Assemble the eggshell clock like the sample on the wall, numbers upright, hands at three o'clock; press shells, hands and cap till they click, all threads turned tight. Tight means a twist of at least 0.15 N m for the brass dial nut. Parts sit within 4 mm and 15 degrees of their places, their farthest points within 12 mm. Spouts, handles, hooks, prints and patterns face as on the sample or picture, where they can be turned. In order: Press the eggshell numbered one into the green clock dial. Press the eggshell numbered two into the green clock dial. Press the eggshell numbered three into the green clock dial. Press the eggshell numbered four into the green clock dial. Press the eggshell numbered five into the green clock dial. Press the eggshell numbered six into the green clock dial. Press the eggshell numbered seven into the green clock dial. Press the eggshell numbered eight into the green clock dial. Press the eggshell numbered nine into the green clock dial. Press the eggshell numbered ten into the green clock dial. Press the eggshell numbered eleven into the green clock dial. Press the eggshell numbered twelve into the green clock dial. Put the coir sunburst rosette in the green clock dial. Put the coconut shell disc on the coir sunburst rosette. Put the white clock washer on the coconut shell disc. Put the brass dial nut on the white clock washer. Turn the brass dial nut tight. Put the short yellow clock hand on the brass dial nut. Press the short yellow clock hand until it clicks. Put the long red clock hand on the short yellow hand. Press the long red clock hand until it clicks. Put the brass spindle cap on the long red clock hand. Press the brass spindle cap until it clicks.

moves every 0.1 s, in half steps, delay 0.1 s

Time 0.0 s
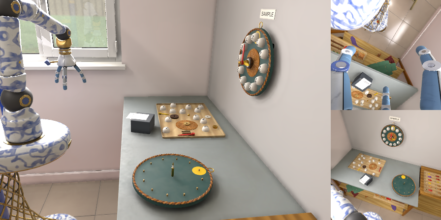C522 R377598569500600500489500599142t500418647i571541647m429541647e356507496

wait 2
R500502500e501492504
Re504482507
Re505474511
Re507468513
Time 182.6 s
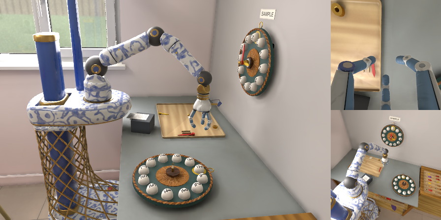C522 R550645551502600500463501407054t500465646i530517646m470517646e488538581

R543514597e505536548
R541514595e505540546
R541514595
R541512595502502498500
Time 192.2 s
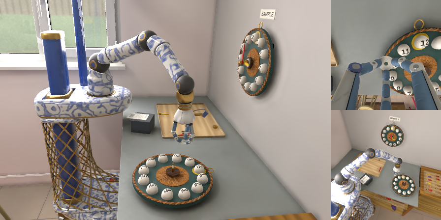C522 R520636491503600501461502408025t500481646i520511646m484509646e478543552

R463486401
R463488405
R468492413
R472496425
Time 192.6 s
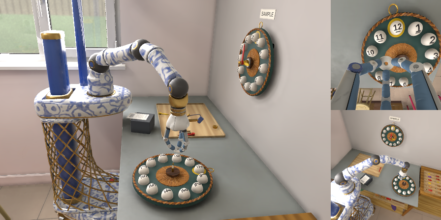C522 R512634470503600501461502408025t500481646i520511646m484509646e471554537

R480498447
R487498466
R494498484
hold
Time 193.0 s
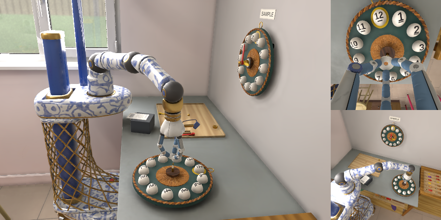C522 R508633460503600501461502408025t500481646i520511646m485509646e466562530

R502500500
hold
hold
hold
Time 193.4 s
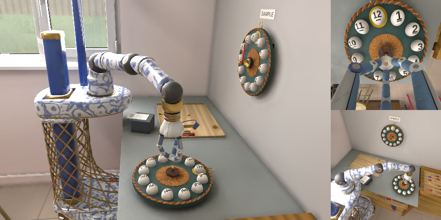C522 R508633459503600501461502408025t500481646i520511646m485509646e465562529

hold
R502512500
R502526502
R502526500
R502520500
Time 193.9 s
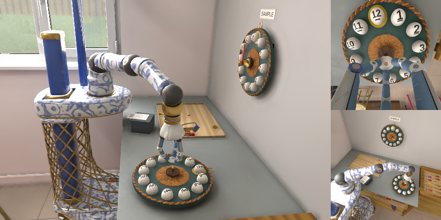C522 R509638460503600501461502408025t500481646i520511646m485509646e466565529

R500522500
R500524500
R500524500
R500522500
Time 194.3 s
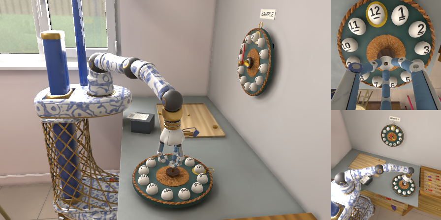C522 R509643459503600501461502408025t500481646i520511646m485509646e466568528

R500520500
R500518500
R500516500
R500514500
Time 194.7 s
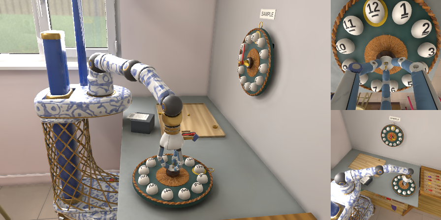C522 R509646460503600501461502408025t500481646i520511646m485509646e466570528

R500514500
R500512500
R500506500
R500502500
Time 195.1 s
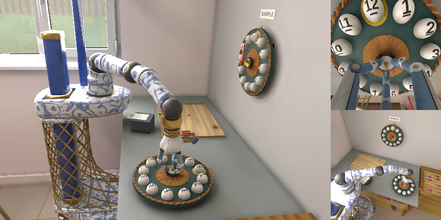C522 R509649460503600501461502408025t500481646i520511646m485509646e465572528

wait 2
Rt500507497i489495495
Rt500504498i493496497m505497497
Rt500497500i499500499m497501500
Rt500493501i503502500m492504501
Rt500492501i504503501m491505501
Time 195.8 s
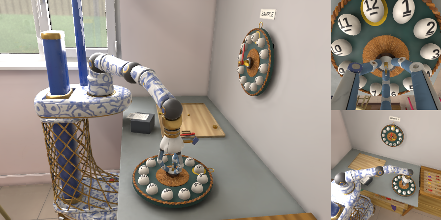C522 R509650459503600501461502408024t500480646i520511646m484509645e465572528

Ri504503501
Rm497501500
hold
R500496500
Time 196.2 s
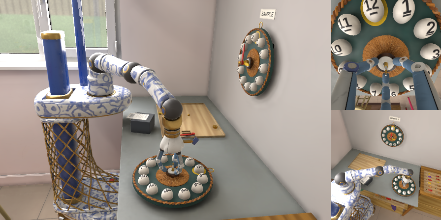C522 R509650460503600501461502408039t500472647i524514647m476514646e465572528

R500474500
R500450504
R507432520
R515426540
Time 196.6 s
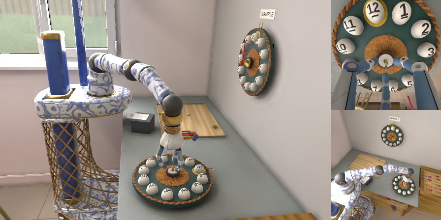C522 R509642460503600501461502408039t500472647i524514647m476513646e467563530

R526450567e540418567
R535482589
R539500599
R539508599
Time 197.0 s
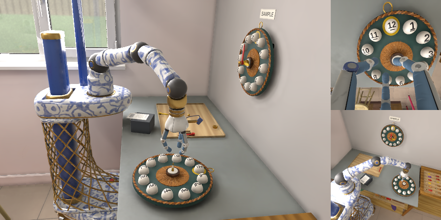C522 R515634476504600500461502408039t500472647i524514647m476513646e476547546

R539512599
R539514599
R539514599
R539512599
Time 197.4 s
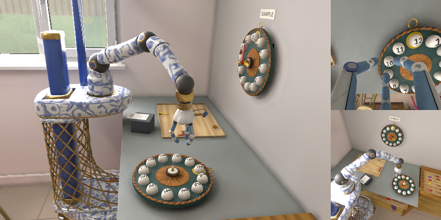C522 R523636495504600500461502408039t500472647i524514647m476513646e480541558

R539512599
R539514597
R539512599
R539512599
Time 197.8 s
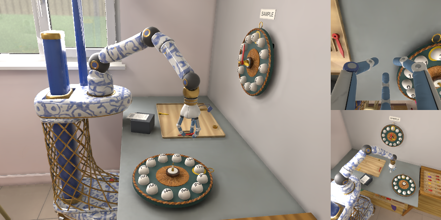C522 R532639517503600500460502408039t500472647i524514647m476513646e483537572

R539514599
R539514597
R537512597
R539512599
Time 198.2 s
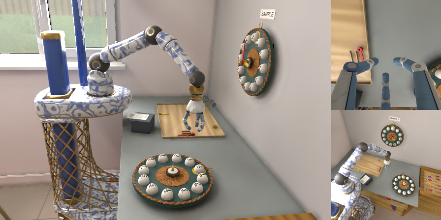C522 R541642539503600500460502408039t500472647i524514647m476513646e486537585

R539512597e510516560
R539512597
R539514599
R539514599
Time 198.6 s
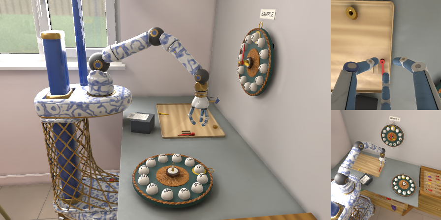C522 R549645561503600500460501408039t500472647i524514647m476513646e488540597

R539514597
R539512599
R537512599
R537512597
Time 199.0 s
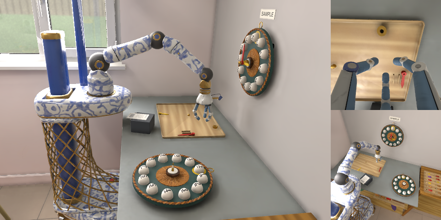C522 R558648583503600500461501408039t500472647i524514647m476513646e489546608

R539514597
R539514595
R534512587
R530508573
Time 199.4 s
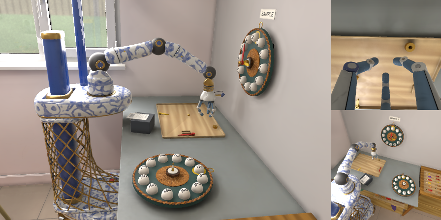C522 R568652607503600500461501408039t500472647i524514647m476513646e491560616

R522506553
R513504534
R506502516
hold
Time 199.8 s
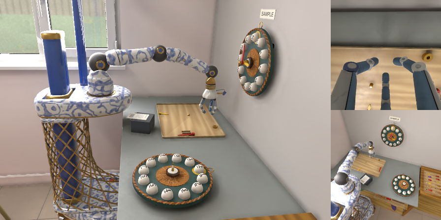C522 R572653618503600500461501408039t500472647i524514647m476513646e492566617

hold
hold
hold
B500499500
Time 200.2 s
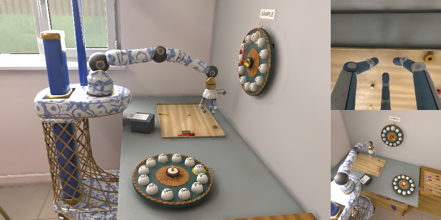C522 R572653618504600500461502408039t500472647i524514647m476513646e492566617

B500492500
B500479500
B501465499
B501456499
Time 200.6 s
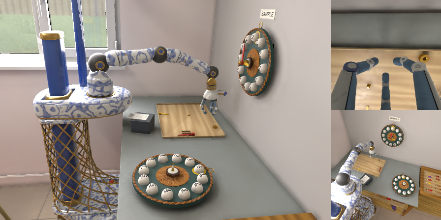C522 R573653609504600500461501408039t500472647i524514647m476513646e493566608

B501452500
B501454500
B501461499
B501473499
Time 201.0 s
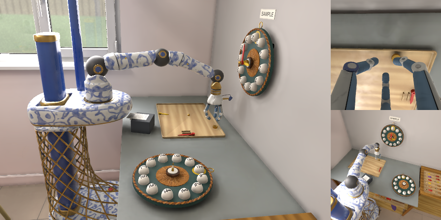C522 R576653591504600500460502408039t500472647i524514647m476513646e495566593

B500487500
hold
hold
hold
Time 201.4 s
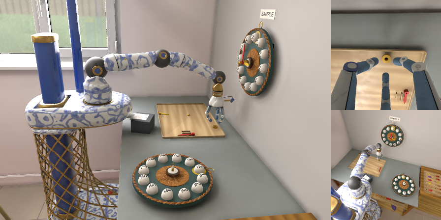C522 R576653586504600500460502408039t500472647i524514647m476513646e496566585

hold
hold
hold
R498522498t500501500i499499500m501500500
R498544496t500505498i495497498m505498498
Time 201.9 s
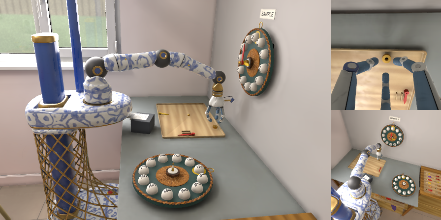C522 R576653586504600500460502408039t500472647i524514647m476513646e496567585

R500544498t500502500i498499500m502499500
R500530498t500502499i497498499m502499499
R500516498t500504499i494497498m505497498
Rt500500501i501501501m500500501
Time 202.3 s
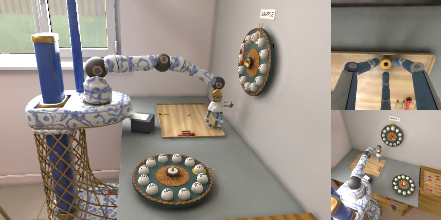C522 R576661585503600500460502408033t500475646i521512646m478512646e497572584

hold
Rm497502502
Rt500503500i498499500m501499500
Rt500506500i495497500m504498500
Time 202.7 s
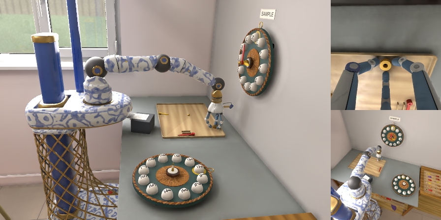C522 R576662585504600500460502408034t500475647i521513647m479512647e497572584

Rt500506500
Rt500506500i496497500m504498500
Rt500501500i500499500m504498500
Rt500500499m502499500
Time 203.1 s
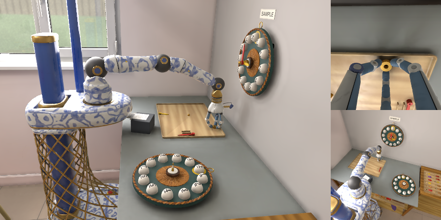C522 R576662585504600500460502408024t500481647i518510647m482510647e497572584

Rt500511495i486492493m512493494
Rt500521489i475486484m522487486
R500496500500498500500t500521490i475486485m522487486
R496478494500484500500t500519490
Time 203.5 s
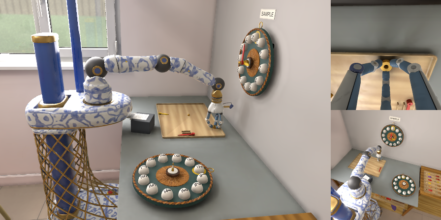C522 R576662585504600500461502408020t500483646i516510646m484509646e497572584

R492460484500470500500m522487486
R479458459498456500500
R464464433496444502500t500520490i476485484m523486484
R455474419496434502500t500522488i473483481m526485482
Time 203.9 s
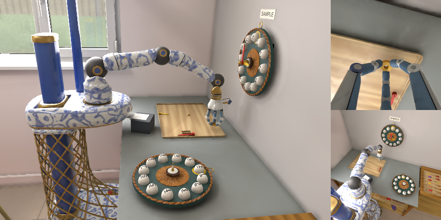C522 R573655579504600500487501401020t500483646i516510646m484509646e496563584

R455480415498430502500t500524486i470482478m529483479
R455482413498428502500t500525485i469481477m530483478
R455482413496428502500
R455482413496428502500
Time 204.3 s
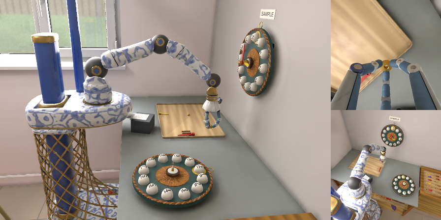C522 R563650560503600500539499408019t500483646i516510646m485509646e493547577

R455484413498428502500
R455484413498430502500
R455482413496428502500
R455482413498428502500
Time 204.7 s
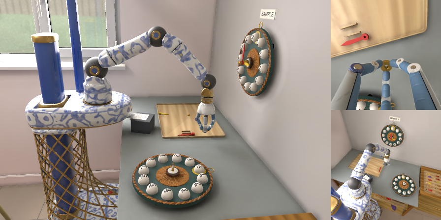C522 R552647541502600500581498442019t500483646i516510646m485510646e490536564

R455484415498430502500
R453484413498428504500
R455482413498428504500
R455482413498428502500
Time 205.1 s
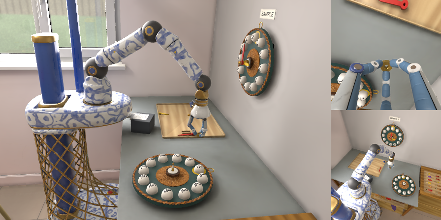C522 R541643519500600499600500500019t500483646i516510646m485510646e483528546

R455484413498428502500
R455484413500428502500e470488445
R455484415500430504500m529482477e470492445
R455482415498428504500
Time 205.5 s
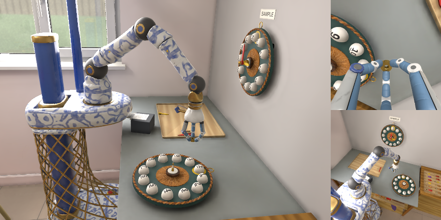C522 R531639500499600499585501553019t500483646i516510646m485510646e476525532

R455482415498430502500
R455484413500428502500
R455484413500428502500
R455484413500430502500
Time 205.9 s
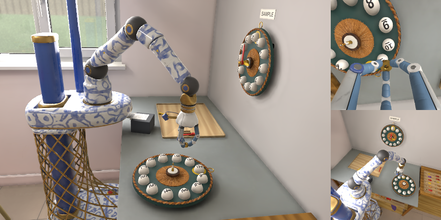C522 R521636481499600498545502589019t500483646i516509646m485509645e468524519

R455486415500430502500
R460490423500432502500
R466492435498438502500
R475496455498450502500
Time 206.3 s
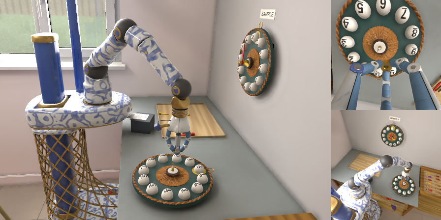C522 R512633464498600498496502600019t500483646i516509646m485509645e460526509

R485498470500464502500
R494500484500480502500
Rt500523488i471483480m527484481
Rt500518491i477486485m521487486
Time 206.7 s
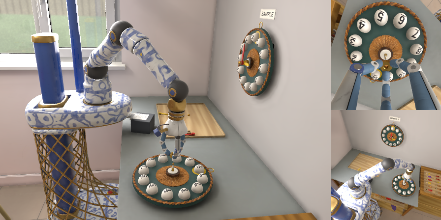C522 R510633460497600498478502598019t500483646i516510646m485509646e458528506

hold
R500502500
R500514498
R500526496
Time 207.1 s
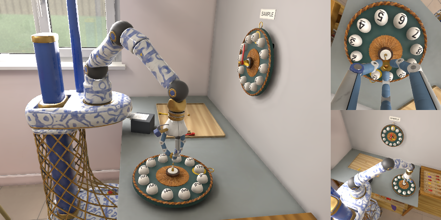C522 R510634460497600497478502598020t500483646i516509646m484509646e458529506

R500526498
R500520500
R500522500
R500524500
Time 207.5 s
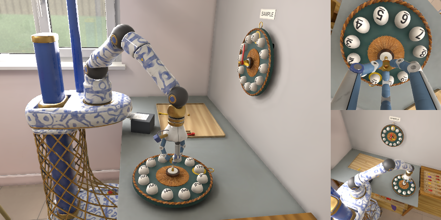C522 R510639460497600497478502598020t500483646i516509646m484509646e459531505

R500524500
R500524500
R502520500
R500516500
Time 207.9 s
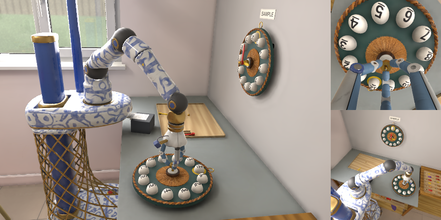C522 R510645459497600497478502598020t500483646i516509646m484509646e461534503

R500514500
R500512500
R500508500
hold
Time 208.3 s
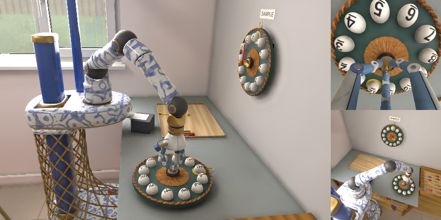C522 R510648459497600497478502598020t500483646i516509646m484509646e462536503

Rt500521489i475484483m524486484
Rt500518490i478485485m522488486
Rt500518491
hold
R500500500500506500500
R500502500500544500500
R498502500502586500500
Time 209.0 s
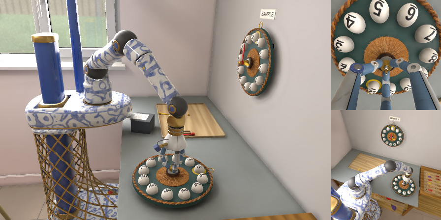C522 R510648459497600497485502599020t500483646i516509646m485510646e462536503

R498500500502604500500t500520490i475486484m522486485
R498502500500610500500t500522488i472485481m525484482
R498502502500608500500t500524486i470483478m527482479
R498500502502608500500t501525485i469482477m529482478
